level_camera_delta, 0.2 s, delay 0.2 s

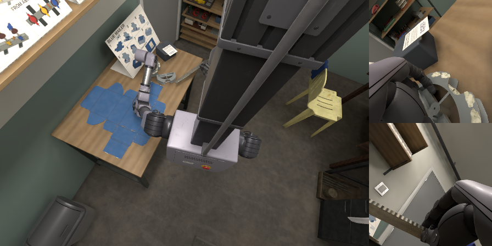R 229 1037 939, -66 10 75, -7 -99 7, 0, tips 15 38 124, 21 52 125, 5 54 125, -12 56 121, -29 50 109. L -132 1085 956, -10 99 7, -50 1 -87, 38, tips 20 -8 123, 23 -78 126, 5 -43 72, -11 -40 65, -27 -37 58. Base. Camera 1940, 9 90 42, 99 -10 0

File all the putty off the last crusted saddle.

R500500499500500501500t509536480i499483491m500487492r500494497l500500500 L498513499503502500537t489524498i503469498m500500502r500500501l500500501 B500500500
